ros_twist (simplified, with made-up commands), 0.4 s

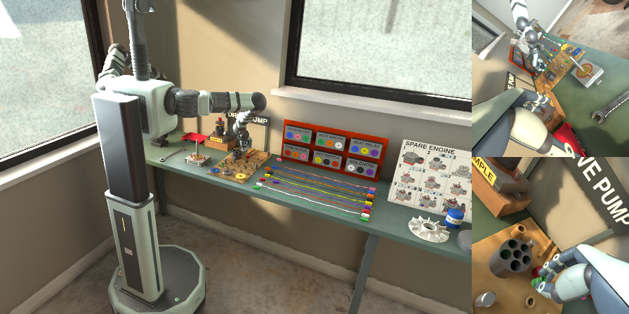R 538 -251 850, 0 0 -100, 100 -1 0, 7, tips 12 28 105, 20 47 106, 6 48 106, -8 34 52. L 519 205 1013, 0 0 -100, -7 100 0, 81, tips 13 10 103, 18 -89 104, 3 -89 105, -11 -90 102. Base. Camera -927 -934 1638, 79 40 -46, 46 -89 2

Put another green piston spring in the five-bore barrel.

right_twist: {linear: {x: -0.015, y: 0.091, z: 0.026}, angular: {x: 0.00, y: 0.00, z: 0.00}}
right_gripper: {position: 0.000}
right_thumb: {thumb_x: 0.000, thumb_y: 0.000, thumb_z: 0.000}
right_index: {index_x: 0.000, index_y: 0.000, index_z: 0.000}
right_middle: {middle_x: 0.000, middle_y: 0.000, middle_z: 0.000}
right_ring: {ring_x: 0.000, ring_y: 0.000, ring_z: 0.000}
left_twist: {linear: {x: 0.000, y: 0.002, z: 0.000}, angular: {x: 0.00, y: 0.00, z: 0.00}}
left_gripper: {position: 0.081}
left_thumb: {thumb_x: 0.000, thumb_y: 0.000, thumb_z: 0.000}
left_index: {index_x: 0.000, index_y: 0.000, index_z: 0.000}
left_middle: {middle_x: 0.000, middle_y: 0.000, middle_z: 0.000}
left_ring: {ring_x: 0.000, ring_y: 0.000, ring_z: 0.000}
cmd_vel: {linear: {x: 0.000, y: 0.000}, angular: {z: 0.000}}
